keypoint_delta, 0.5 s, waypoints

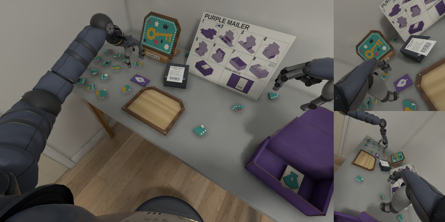R 330 307 271, -11 99 13, -62 -17 76, 65, tips 15 7 124, 23 86 125, 6 87 125, -10 41 66, -21 39 60. L -146 444 607, -2 100 2, -55 1 -84, 65, tips 15 -7 124, 24 -87 126, 7 -87 125, -10 -41 66, -22 -39 60. Base. Camera 602, 0 81 58, 100 0 0

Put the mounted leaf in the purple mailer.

R500500500497499503503501496t500500500i500500500m500500500r500500501l501500500 L494601533500500498501499508t500500500i500501500m500501500r500500500l500500499 B500500500
